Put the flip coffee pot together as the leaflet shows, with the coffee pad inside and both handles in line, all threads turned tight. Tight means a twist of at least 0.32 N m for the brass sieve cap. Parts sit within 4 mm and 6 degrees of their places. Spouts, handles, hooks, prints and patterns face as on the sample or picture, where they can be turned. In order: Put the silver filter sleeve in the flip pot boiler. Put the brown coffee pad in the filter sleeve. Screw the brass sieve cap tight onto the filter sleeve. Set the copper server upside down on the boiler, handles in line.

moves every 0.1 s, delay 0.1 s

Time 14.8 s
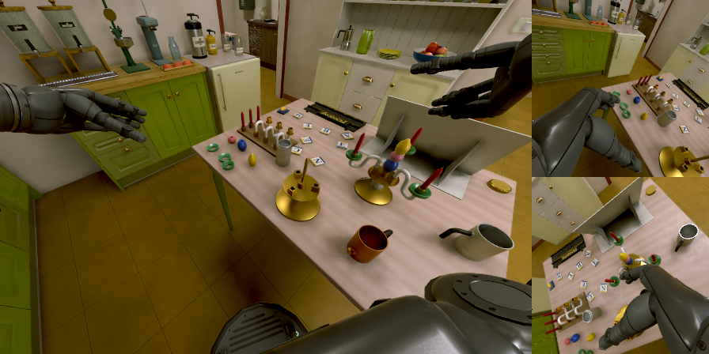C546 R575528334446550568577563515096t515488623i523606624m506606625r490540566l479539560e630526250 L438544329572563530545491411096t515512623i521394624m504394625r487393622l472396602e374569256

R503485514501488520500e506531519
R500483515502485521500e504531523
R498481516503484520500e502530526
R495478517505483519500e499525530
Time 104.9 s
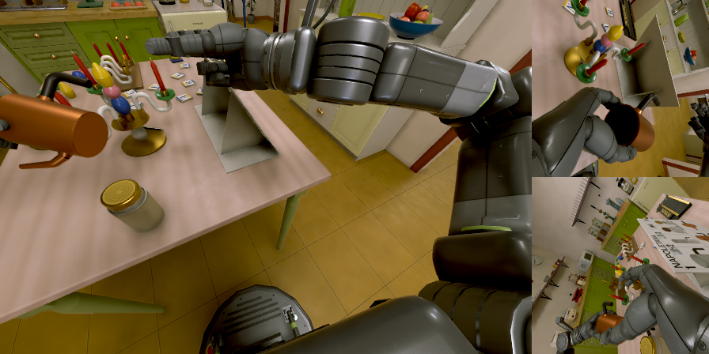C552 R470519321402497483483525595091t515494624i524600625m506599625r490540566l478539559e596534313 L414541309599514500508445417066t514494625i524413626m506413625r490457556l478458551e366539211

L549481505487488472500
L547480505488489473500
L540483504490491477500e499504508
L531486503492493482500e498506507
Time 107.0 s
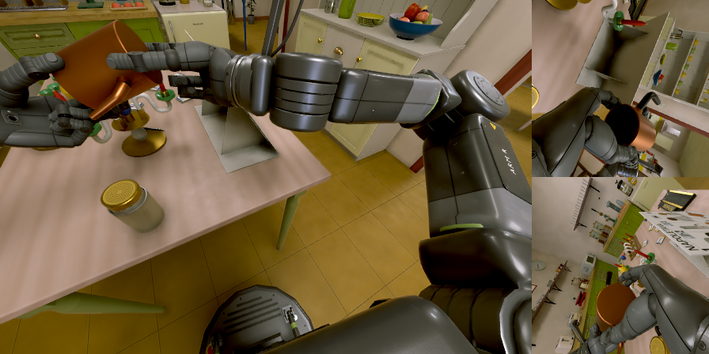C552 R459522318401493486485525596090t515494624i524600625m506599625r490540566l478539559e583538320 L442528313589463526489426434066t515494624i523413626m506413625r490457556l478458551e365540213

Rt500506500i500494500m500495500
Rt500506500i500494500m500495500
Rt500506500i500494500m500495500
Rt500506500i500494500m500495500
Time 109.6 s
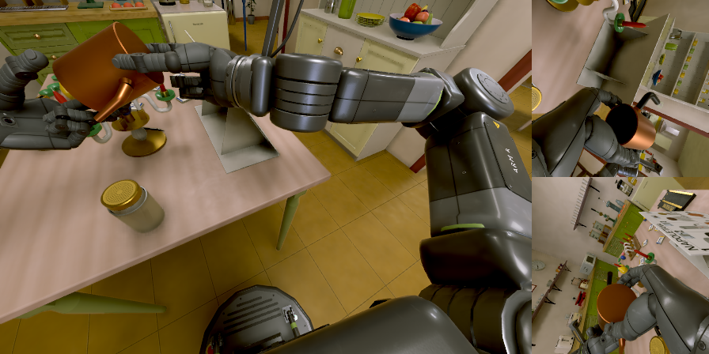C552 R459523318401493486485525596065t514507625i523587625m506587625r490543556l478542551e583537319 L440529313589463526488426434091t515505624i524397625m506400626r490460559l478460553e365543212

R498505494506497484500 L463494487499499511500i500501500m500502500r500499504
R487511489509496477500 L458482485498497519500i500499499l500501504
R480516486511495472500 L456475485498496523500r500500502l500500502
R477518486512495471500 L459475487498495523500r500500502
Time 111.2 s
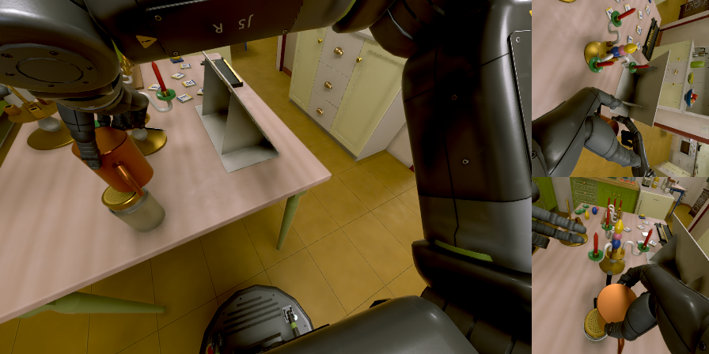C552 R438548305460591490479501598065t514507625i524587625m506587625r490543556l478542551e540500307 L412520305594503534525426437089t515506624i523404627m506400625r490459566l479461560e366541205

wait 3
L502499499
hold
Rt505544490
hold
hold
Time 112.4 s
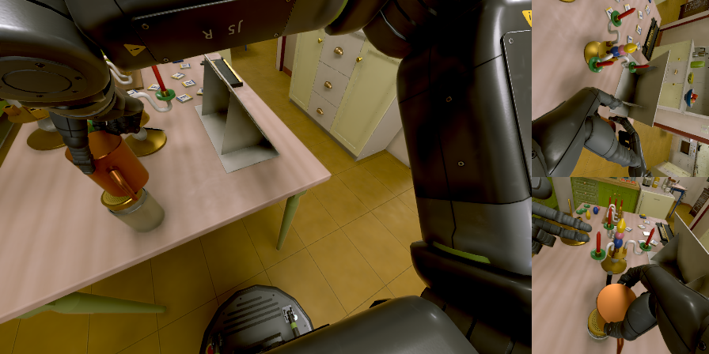C552 R435549302460591490478501598065t515507625i524587625m506587625r490543556l478542551e536500306 L412520305594503534525426437089t515506624i523404627m506400625r490459566l479461560e366541205

R495512493 L502499499
R499511497e494501499
R502511499
R502512499
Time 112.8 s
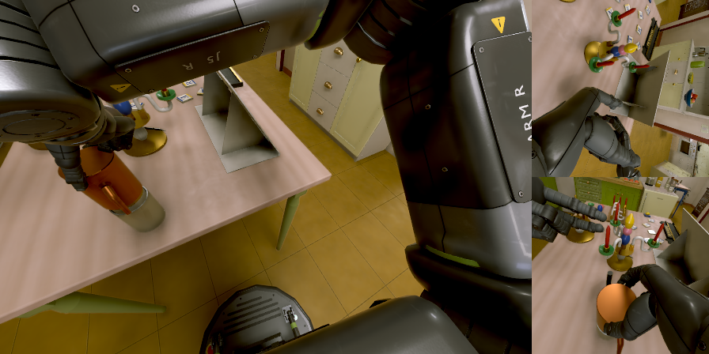C552 R432555299459591489478501597065t515507625i524587625m506587625r490543556l478542551e532501306 L412521305594503534525426437089t515506624i523404627m506400625r490459566l479461560e366541205

R501513499
R501512499
R502512499
R502511499
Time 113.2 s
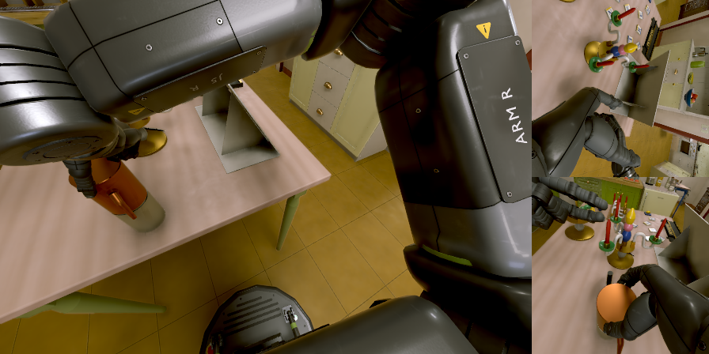C552 R432559299459590490478501597065t516507625i524587625m506587625r490543556l478542551e531502307 L412521305594503534525426437089t515506624i523404627m506400625r490459566l479461560e366541205

Rt502543490
R501508499
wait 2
R501505499t500534495i499482499m500484498
R501502499t500512500i499494500m500495500
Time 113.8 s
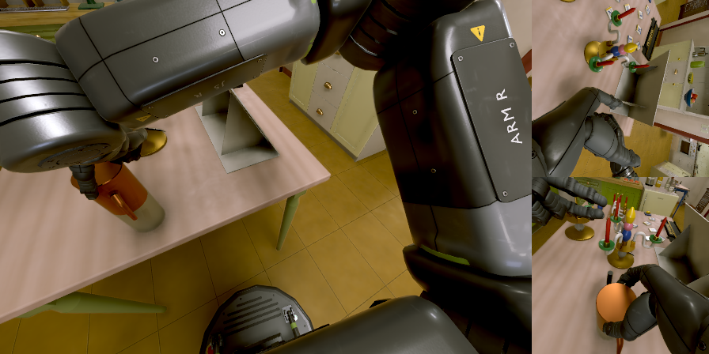C552 R432560300458590490478500597065t517506624i524587625m506587625r490543556l478542551e531503307 L412521305594503534525427437089t515506624i523404627m506400625r490459566l479461560e366541205

R501500499t500499500i500501500m500501500
R501499499t500499500i500501500
R502497499t500499500i500502500m500502500
R503494500t500499500i500502500m500502500
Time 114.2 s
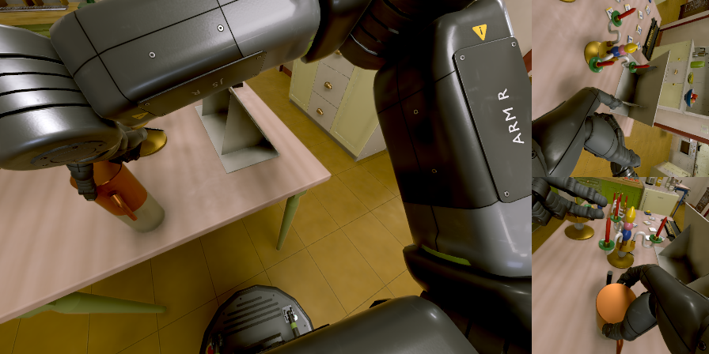C552 R432560299459591490478501597070t517504624i525588625m507588625r490543556l478542551e531503307 L412521305594503534525426437089t515506624i523404627m506400625r490459566l479461560e366541205

R505485500t500495499i500505500m500505500r500499501l500499501
R509476500t499491499i499510500m500510500r500499502
R518468496t499492500m500509500r500498506l501498505
R527465491t499496500i499503500m500504500r500499504l500499503
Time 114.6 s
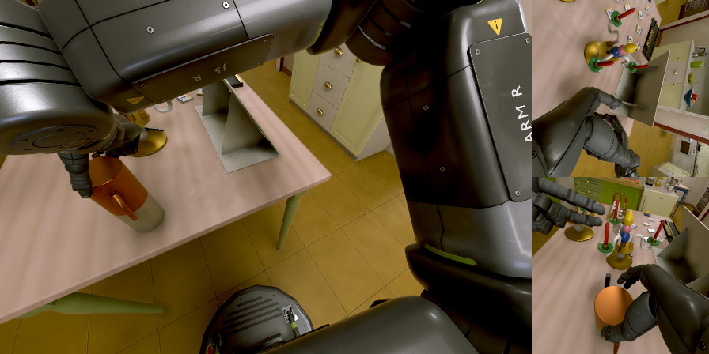C552 R434555299459591490478501597081t517499624i524595625m507594625r490542557l478541552e534501306 L412521305594503534525426437089t515506624i523404627m506400625r490459566l479461560e366541205

R533467486r500499506l501499506
R535472484t499501500r500499505
R529479486l501499504
R520486491e516492494
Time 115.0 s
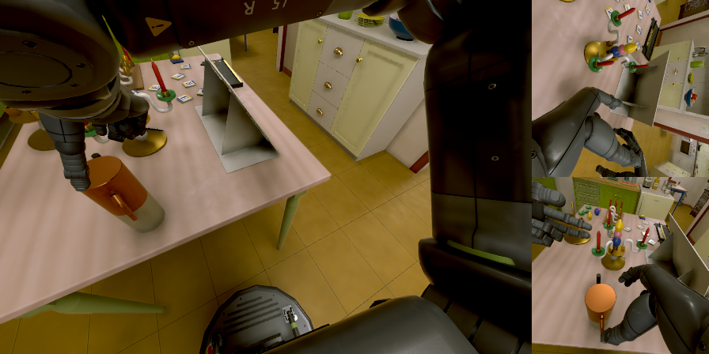C552 R445543295459591490478501597088t515495624i523598625m507599625r490541564l479539558e545495304 L412521305594503534525427437089t515506624i523404627m506400625r490459566l479461560e366541205

R510492495r500500501
R504497498
hold
hold
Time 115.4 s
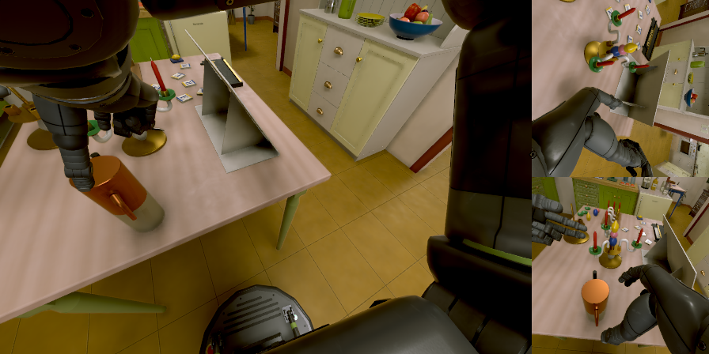C552 R450539292459591490478501597088t515495624i523598625m507599625r490540566l479539560e549493303 L412521305594503534525426437089t515506624i523404627m506400625r490459566l479461560e366541205

hold
hold
hold
hold
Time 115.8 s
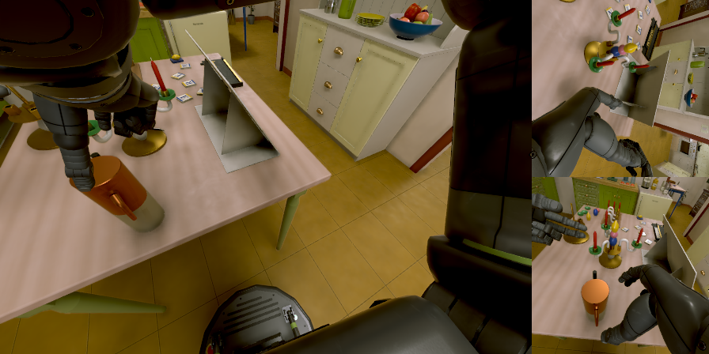C552 R450539292459591490478501597088t515495624i523598625m507599625r490540566l479539560e549493303 L412520305594503534525426437089t515506624i523404627m506400625r490459566l479461560e366541205

hold
hold
hold
hold
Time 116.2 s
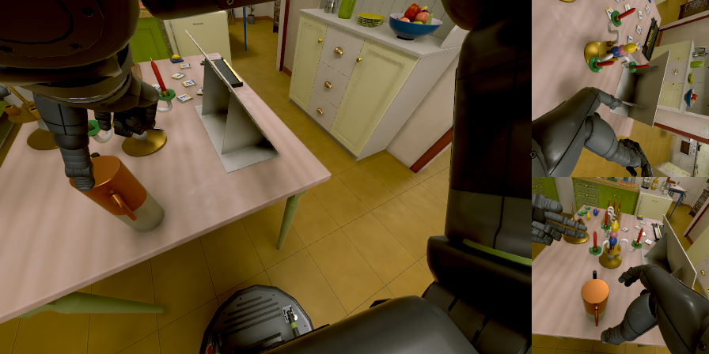C552 R450539292459591490478501597088t515495624i523598625m507599625r490540566l479539560e549493303 L412521305594503534525426437089t515506624i523404627m506400625r490459566l479461560e366541205

done
